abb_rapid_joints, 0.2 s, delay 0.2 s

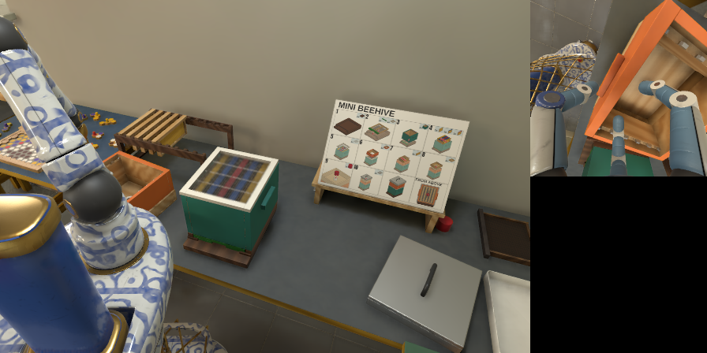R joints -53 29 -26 126 26 30 37, 375 187 168, 0 1 -100, 86 -50 0, 64, tips 0 -40 147, 34 20 147, -35 20 147. Torso joints 584. Base. Camera -487 -352 884, 78 -2 -62, -2 -100 0
MoveAbsJ [-53.5,29.1,-26.5,125.8,26.2,30.2,37.1], vmax, fine, tool0;
g_MoveTo 63.7;
Set_thumb [0.0,-39.8,146.8];
Set_index [34.5,20.0,147.0];
Set_middle [-34.6,19.8,146.7];
Set_torso [583.8];
Set_base [0.0,0.0,0.0];

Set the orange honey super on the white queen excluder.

MoveAbsJ [-50.4,33.2,-22.8,125.9,29.1,25.7,34.2], vmax, fine, tool0;
g_MoveTo 63.8;
Set_thumb [0.0,-39.9,146.8];
Set_index [34.8,20.3,147.0];
Set_middle [-34.9,19.6,146.8];
Set_base [0.1,0.0,0.0];
